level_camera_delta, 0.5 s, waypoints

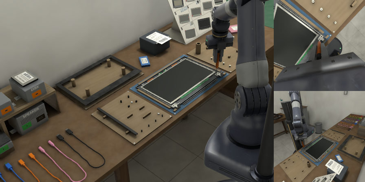R 304 920 1415, -1 100 1, 99 0 14, 13. Camera 1816, -4 60 80, 100 7 0

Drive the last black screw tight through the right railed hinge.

R500500500500363499487
